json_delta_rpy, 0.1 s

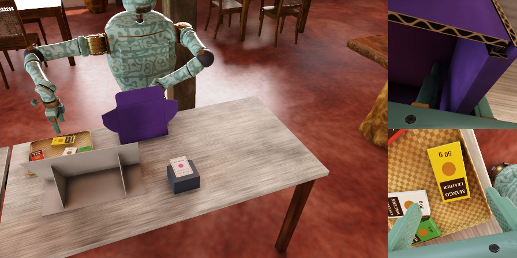R 353 -505 113, 2 2 -100, -98 21 -1, 85. L 411 7 24, 36 -1 -93, 1 100 0, 28. Base. Camera 1643 -298 1020, -72 28 -63, 36 93 1

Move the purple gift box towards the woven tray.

{"right": {"position": {"x": 0.5, "y": 0.0, "z": -1.1}}, "left": {"position": {"x": -1.1, "y": -0.2, "z": 7.1}}}
